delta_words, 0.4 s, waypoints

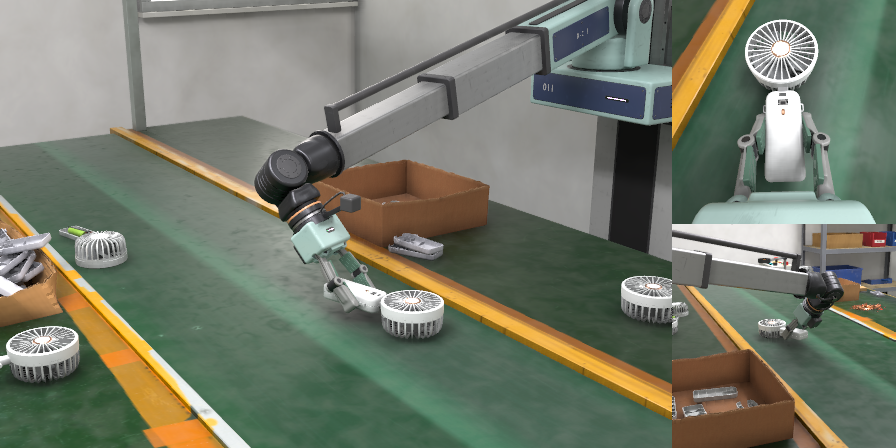R 28 525 1305, 53 74 -40, -60 -1 -80, 41. Camera 558, 0 30 95, 100 1 0

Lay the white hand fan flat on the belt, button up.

R left 2 down 10 away 1 tipnear 4 tipright 5 close 10
